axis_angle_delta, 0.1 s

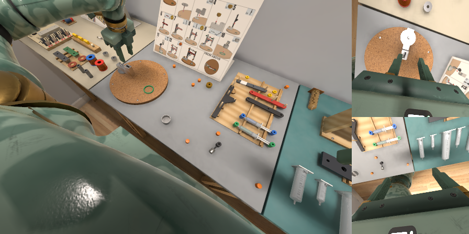R 346 -222 256, 0 0 -100, 0 -100 0, 110. L 442 474 109, 4 21 -98, 100 6 5, 42. Base. Head 34 63. Camera 179 36 437, 37 26 -89, 57 -82 0

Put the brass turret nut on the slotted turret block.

right position: 0.0 0.0 0.0
left position: 2.4 -5.3 -0.4; rotation: -0.65 0.13 0.75 5.3
base: 0.0 0.0 0.0
head: -0.1 -0.1
